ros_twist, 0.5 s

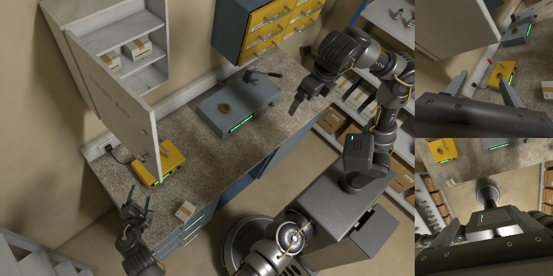R 316 21 767, 0 0 -100, 0 -100 0, 110. L 513 522 392, 69 -64 -34, -63 -29 -72, 69. Camera 144 634 1445, 33 -38 -87, -65 -76 9

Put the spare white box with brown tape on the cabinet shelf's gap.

right_twist: {linear: {x: 0.000, y: 0.000, z: 0.000}, angular: {x: 0.00, y: 0.00, z: 0.00}}
right_gripper: {position: 0.110}
left_twist: {linear: {x: -0.056, y: -0.005, z: -0.213}, angular: {x: -0.34, y: 0.49, z: -0.33}}
left_gripper: {position: 0.088}
